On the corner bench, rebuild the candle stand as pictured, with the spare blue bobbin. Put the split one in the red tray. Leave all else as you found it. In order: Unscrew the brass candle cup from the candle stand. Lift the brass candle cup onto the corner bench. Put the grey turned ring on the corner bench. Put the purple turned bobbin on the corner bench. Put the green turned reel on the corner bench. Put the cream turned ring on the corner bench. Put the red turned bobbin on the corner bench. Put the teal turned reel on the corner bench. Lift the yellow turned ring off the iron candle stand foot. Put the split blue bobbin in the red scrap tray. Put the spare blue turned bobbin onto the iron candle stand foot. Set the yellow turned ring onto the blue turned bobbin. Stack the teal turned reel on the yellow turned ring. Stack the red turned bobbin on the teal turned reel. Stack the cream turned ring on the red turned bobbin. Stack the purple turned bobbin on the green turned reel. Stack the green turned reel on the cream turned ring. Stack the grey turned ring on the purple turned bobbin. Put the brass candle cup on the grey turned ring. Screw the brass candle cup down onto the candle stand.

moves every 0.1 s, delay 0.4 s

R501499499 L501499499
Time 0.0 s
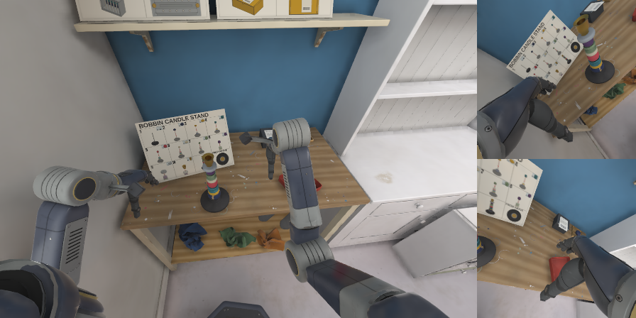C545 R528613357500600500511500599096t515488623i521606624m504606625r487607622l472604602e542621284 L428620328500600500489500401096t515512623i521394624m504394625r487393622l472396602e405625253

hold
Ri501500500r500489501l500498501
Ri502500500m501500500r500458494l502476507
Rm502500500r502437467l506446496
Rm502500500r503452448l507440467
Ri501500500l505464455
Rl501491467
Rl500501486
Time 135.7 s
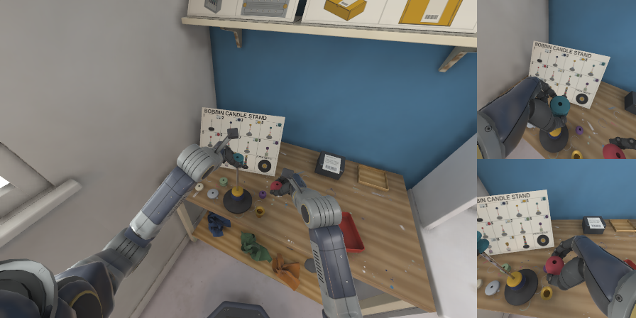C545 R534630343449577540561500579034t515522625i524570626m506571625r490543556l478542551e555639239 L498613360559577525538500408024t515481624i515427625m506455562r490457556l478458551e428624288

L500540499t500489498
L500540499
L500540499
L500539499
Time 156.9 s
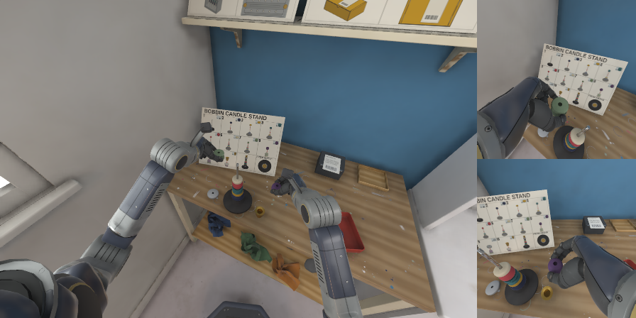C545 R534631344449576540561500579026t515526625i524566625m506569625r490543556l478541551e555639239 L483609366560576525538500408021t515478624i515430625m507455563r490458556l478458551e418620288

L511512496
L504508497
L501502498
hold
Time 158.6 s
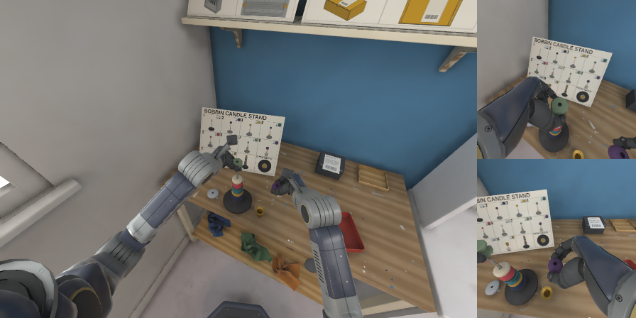C545 R534630344449576540561500579026t515526625i524566625m506569625r490543556l478541551e555639239 L498621361560577524538500407020t514478624i515430625m507455563r490457555l478458550e425626282

R494491501 L500507499t500497500i500503500
R486482504t500509497r499500500 Lt500501500i500499500
R478470508 Lt500502500i500498500
R470463510 L499499498t500503500i500497500
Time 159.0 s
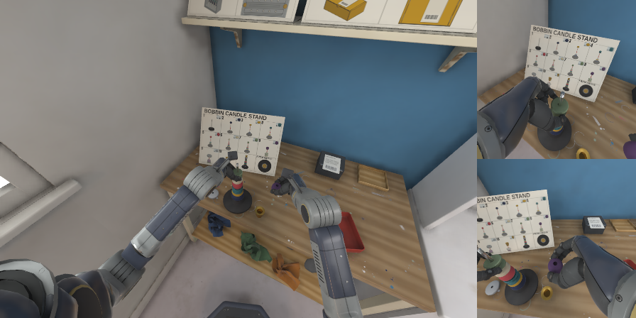C545 R534630344449576540561500579026t515526625i524566625m506569625r490543556l478541551e555639240 L498632361560577524538500407020t514478624i515430625m507455563r490457555l478458550e426630275

R467461512e501483557 L492498496t500504500i500496500
R465464513t501511498i499495499m501495498 L483496492t501504500i500494500m500501505r500501504l500502504
R465474515t502512498 L473494488m500500506l500501503
R465485516500500500500t502512497i499494498m500494498r500501500 L465493486t501502500i500497500m500500506r500502506l501502505e493506474
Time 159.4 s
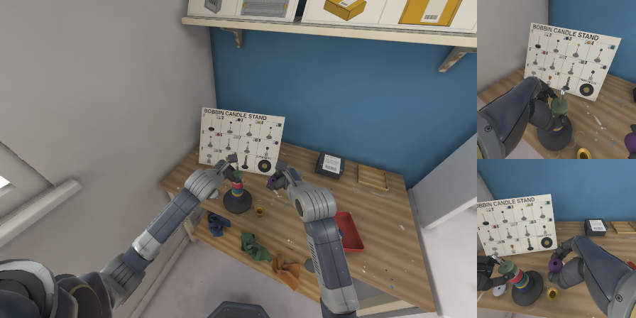C545 R527621346449576540561500579026t515526624i524566625m506569625r490543556l478541551e557636255 L498634361560577524538500407024t514480624i515428625m507455563r490457555l478458550e426630275

R467494517 L459494488t500502500i500498500m499500506r500501503l500501502e493505473
R471500516t501508498i499496499m500496499 L456496491m499501505l500500502e496504474
R480507512t501509498 L455497494t500501500r500500502l500500502e497502477
R489512506t501510498i499495499m500495499 L456498496e496501482
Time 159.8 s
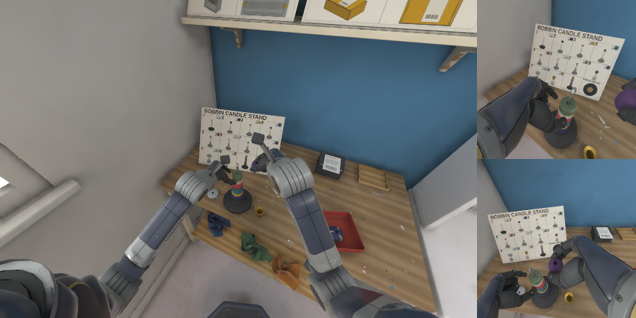C545 R512608353449577540562500579026t515526624i524566625m507569625r490543556l478541551e553628274 L489632357560576524538500407030t515484624i515422625m507456568r490458559l478459553e424633265

R496509501t501509498 L465499497r500500502e496500488
Rt501508498i499495499 L477500497r500500502l501500502e496499494
Rm500496498 L489500498r500500502
L497499499r500500502
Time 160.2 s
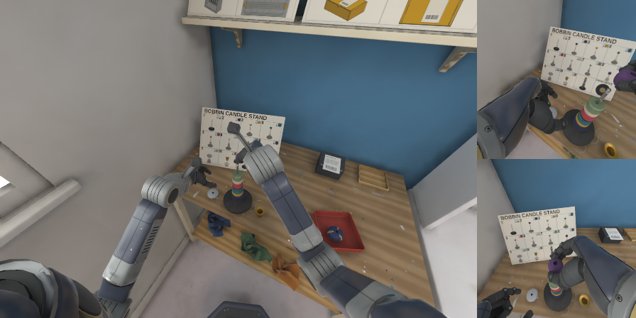C545 R501610360450577539562500579026t515526624i524566625m507569625r490543556l478541551e550626278 L470630354560576524538500407032t515486624i515421625m506457574r490459563l478460557e423634254

hold
Ll500501501
hold
R499500499
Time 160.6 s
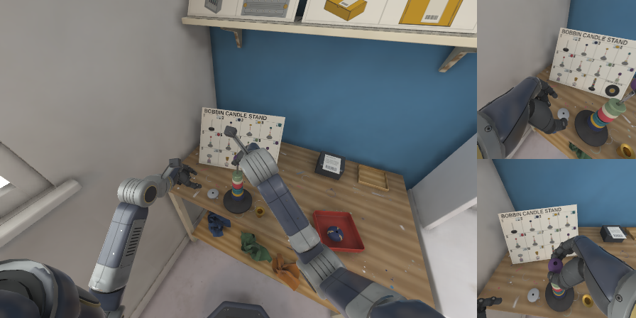C545 R500611360449577540562500579026t515526624i523566625m506569625r490543556l478541551e550626278 L461631354560576524538500407032t515486624i515420625m506457574r490459565l479460559e422634253

R498500498
R499500498
R500501499
R501504499
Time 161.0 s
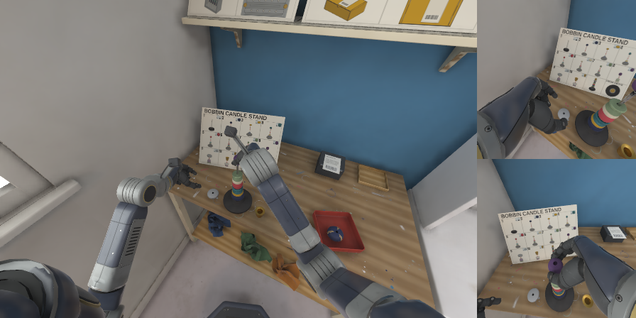C545 R500611360449577540562500579026t515526624i523566625m506569625r490543556l478541551e550626278 L461630354560577524538500407032t515486624i515420625m506457574r490459566l479461560e422634253

R501507499
R501513499
R501519499
R501522499
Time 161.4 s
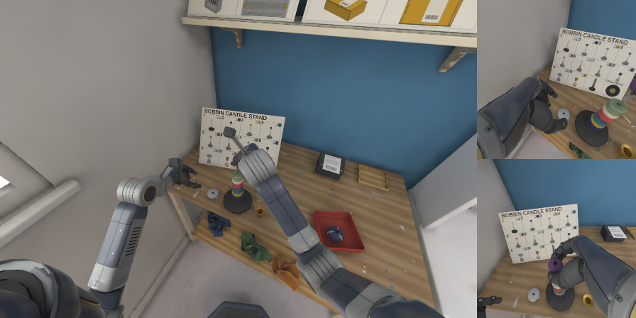C545 R499612360449577539562500579026t515526624i523566625m506569625r490543556l478541551e550626277 L461630354560577524538500407032t515486624i515420625m506457574r490459566l479461560e422634253

R501522499
R501518499
R500513498t501507499i499497500m500497500
R500506498t500502500i500499500m500499500
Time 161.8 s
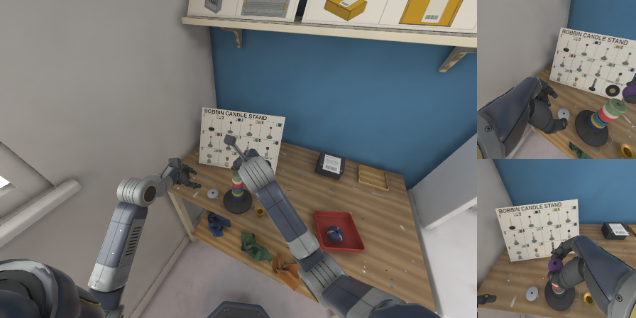C545 R499620360449577539562500579026t515526624i523566625m506569625r490543556l478541551e551629272 L461630354560577524538500407032t515486624i515420625m506457574r490459566l479461560e422634253

R501501499t500499500i500501500m500501500
Rt500498500i500502500m500502500
Rt500497500i500503500m500503500
Rt500496500i500504500m500504500
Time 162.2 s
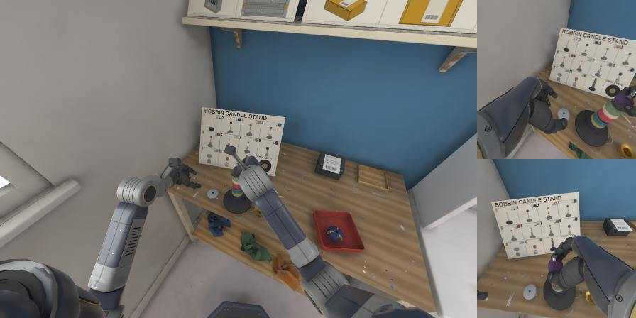C545 R499626360449577540562500579027t515526624i523566626m506569625r490543556l478541551e552631268 L461630354560577524538500407032t515486624i515420625m506457574r490459566l479461560e422634253

Rt500494500i500508500m500505500r500498503l500500503
Rr500499503l500499503
Rr500498506l501498506
Rr500499504l500499503
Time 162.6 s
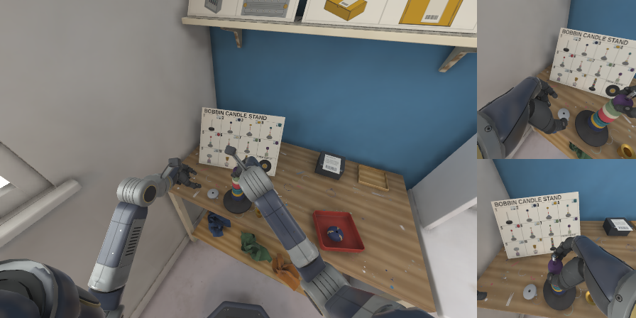C545 R499626360449577540562500579034t515522624i524570626m506573625r490543556l478541551e552631268 L461630354560577524538500407032t515486624i515420625m506457574r490459566l479461560e422634253

R502499498l500500503
R508497493r500500502l500500502
R516496487r500500502
R525498480r500500502
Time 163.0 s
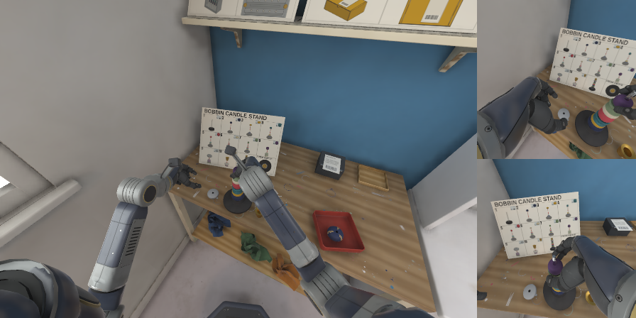C545 R500626360449577540562500579043t515518624i524576626m506576625r490541562l478540557e552631269 L461630354560577524538500407032t515486624i515420625m506457574r490459566l479461560e422634253

R530501477500499499500t500498500i500502499m500502500r500500502l501500501
R523504483499494495500
R512506491498489491500i500501500m500501500
R506509496497487489500
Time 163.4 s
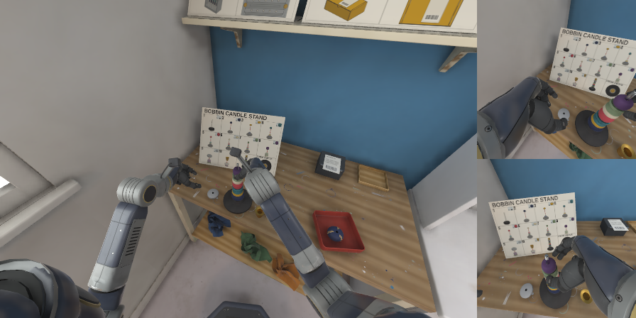C545 R506625355449577540562500579044t515518624i524576626m506576625r490541564l478540558e554634263 L461630354560577524538500407032t515486624i515420625m506457574r490459566l479461560e422634253

R505511496497487489500l500499500
R506513495498488489500
R506514495498488489500
R505514495498487490500
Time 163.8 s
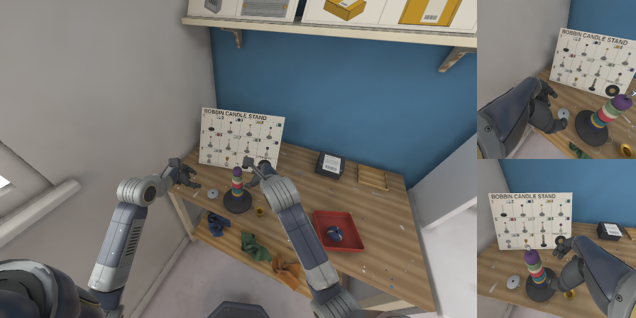C545 R513628350454583531550496587047t515516624i524578625m506578626r490541566l479540559e556636258 L461630354560577524538500407032t515486624i515420625m506457574r490459566l479461560e422634253

R505514495498487490500
R506515496498487489500e507500500
R506515495497487489500 L501501500t500504500i500496500
R506515495497488489500 L501508503t500507500i500493500
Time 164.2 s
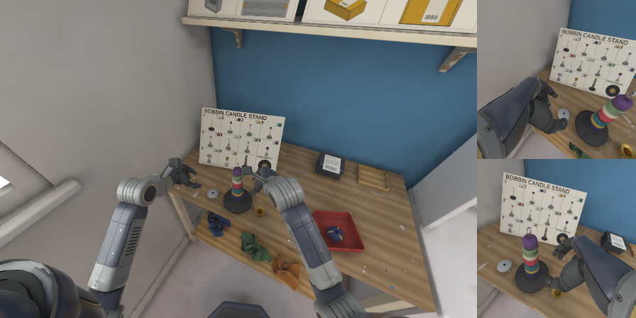C545 R515635348463591519531492595047t515516624i524578626m506578626r490541566l478539559e558636256 L461630354560577524538500407032t515486624i515420625m506457574r490459566l479461560e422634253

R505515495498487489500 L502516506
R505514495498487490500 L503528511
R504513495498487490500 L504538516
R503512496498487489500 L505543518
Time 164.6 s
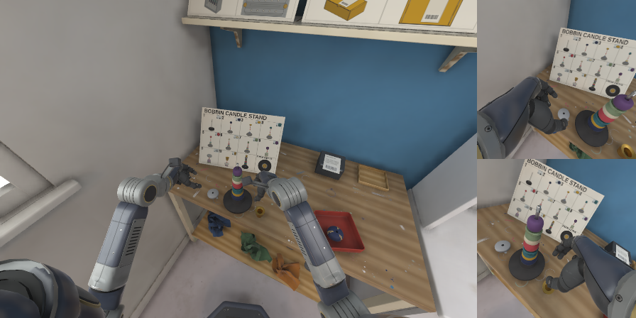C545 R518642346476597509511493599047t515516624i524578626m506578626r490541566l478539559e560636256 L461632355560577524538500407038t514490624i515417626m506457574r490459566l479461560e422634253

R503512497498488489500 L505544518e500499504
R503519497498491492500 L504544515
R504526496499494495500 L502541510
R504526496500496497500 L501533505
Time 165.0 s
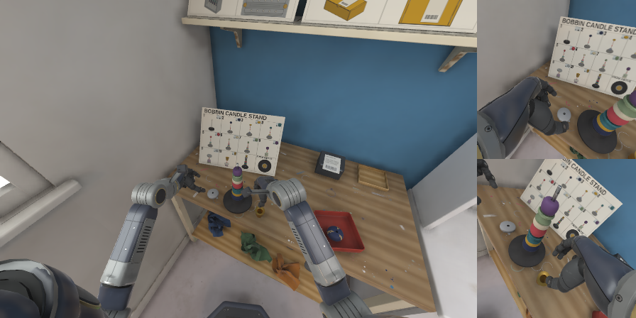C545 R520648344491600503490496599047t515516624i524578626m506578626r490541566l478539559e561636256 L463647361560577524537499407042t514493624i515414625m506457574r490459566l479461560e426636252

R502521497 L501522501
R501513498500500500500 L501511499
hold
hold
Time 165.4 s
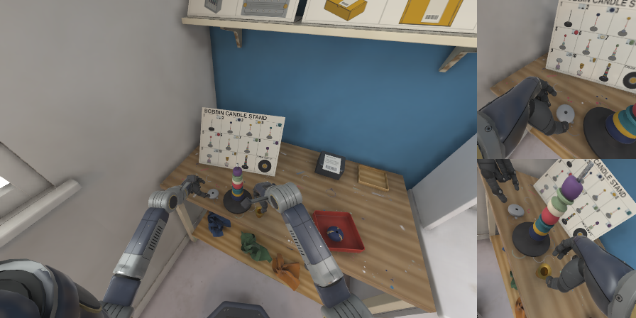C545 R522658342500600500479500598047t515516624i524578626m506578626r490541566l478539559e561637252 L464665366560577524537499407042t514493624i515414625m506457574r490459566l479461560e427636253

hold
R500505499 L505507502
R500511499 L510514504t501497500i501503500
R500516499 L512517505t501494500i501504500r500500499l500500499
R501518499t500503500i500497500m500496500 L512516504t500496500i500502500r500501500
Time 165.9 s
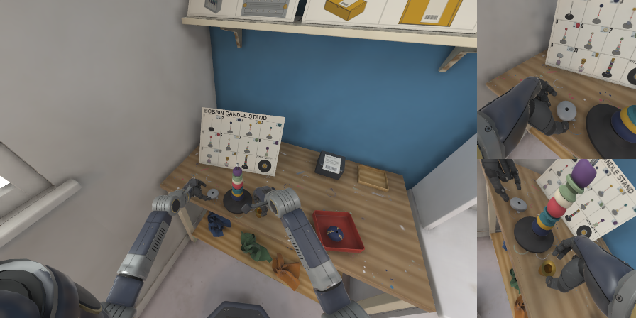C545 R522662342500600500479500598047t515516624i524578626m506578626r490541566l478539559e560637251 L464668367560577524538500407042t514493624i515414625m506457574r490459566l479461560e428636253

R501517499t501504500i500498500m500498500 L508509501t500496500i500505500
R500513499t500503500i500497500m500497500 L502502499501500500500t500496500i500505500
R500507499t500503500i500497500 Ll500500501
Rt500499500i500499500m500499500 Lt500496500i500505500r500499500
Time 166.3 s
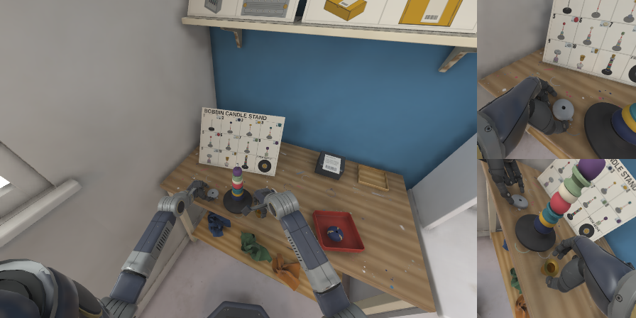C545 R522667342500600500479500598047t515516624i524577626m506578626r490541566l478539559e559638248 L468674369560577524538499407037t515489624i515417625m506457574r490460566l479461559e428636256

Rt500500501 Lt499496500
Rt500503500i500495500m500495500 Lt499499500i500502500
Rt500505500 Lt499494499i500505499m500500499r500500499l501499498
Rt500506500i500494500m500495500 Lt500490499i501510499m501500497r500500497
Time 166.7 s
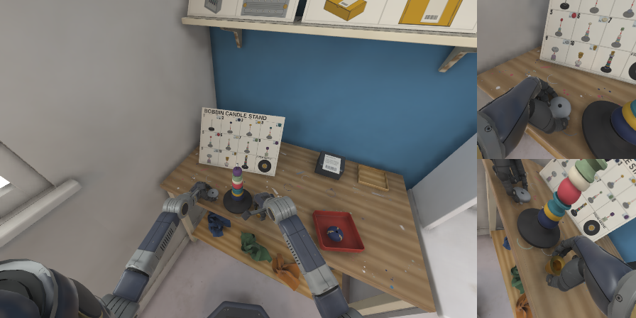C545 R522672342500600500479500598039t515520624i524574626m506574625r490541566l478539559e559638247 L469676369560576524538500407032t516486624i515421625m506457574r490460566l478461560e428636256

Rt500502500i500494500m500495500 Lt500488499i501511499l501500497
Rt500500499i500499500m500495500 Lt500487498i501512498m500500497r500500497l501500497
Rt500504499i500498499m500499499 Li501512498m500500497r500500497
Rt501510499i500497499m500499499r500500499 Lm500500497r500500497l500500498
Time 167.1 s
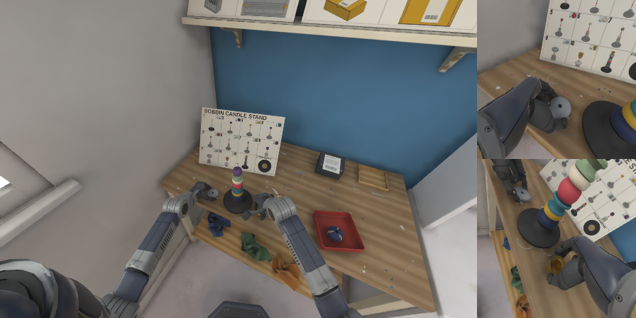C545 R522672342500600500479500598032t515522625i524569626m506569625r490541566l478539559e559638247 L469676369560576524538500407030t516485624i515423625m506457572r490460565l479461558e428636256

Rt501514498i499494499m500497499r500500497l501500497 Lm500500497r500500497l500500498
Rt501510498i499495499m500496499 L500498500
Rr500500497 L500491500m500500497r500499497l500499498
R500498500i499494498r500500497l501501497 L500480499e495498502
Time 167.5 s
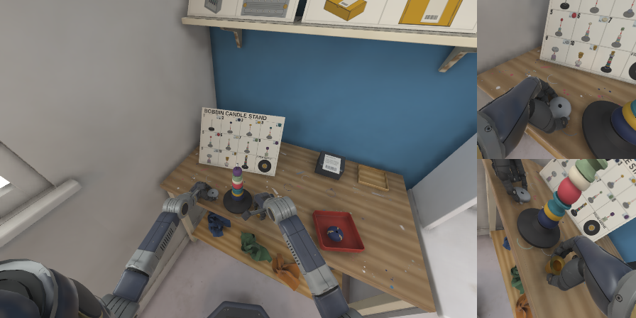C545 R522672342500600500479500598030t515523625i524568626m506568625r490541566l478539559e559638247 L469676369560576524538500407029t516484624i515424625m506457568r490460561l479461555e428636256

R500489499t501510498 L501467498
R500477499r500500497l500501498 L501458498m500499498r499499498l500499498
R502464500l500500498 L503454497
R503455500t501511498m500495498r500501497l500500498 L504452496
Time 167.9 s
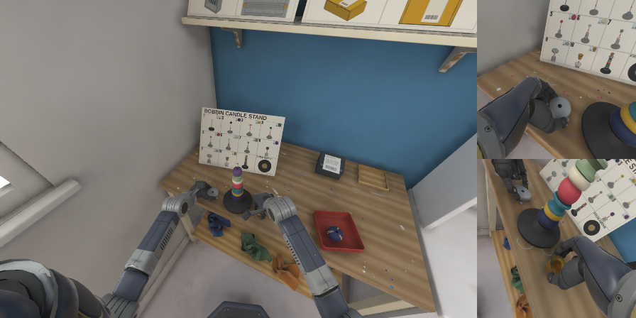C545 R522672342500600500479500598029t515524624i524568626m507568626r490541562l479539556e559638247 L469672369560576524538500407029t515484624i515424625m506457565r491459558l479460553e427636256

R505458500500495500500t501512498i499493499l500501498 L507452493e488494514
R507466500499488500500t501513497r500501498 L510451491
R508470500499485500500r500501498 L511451490
R509471500500483501500l500501499 L512451489
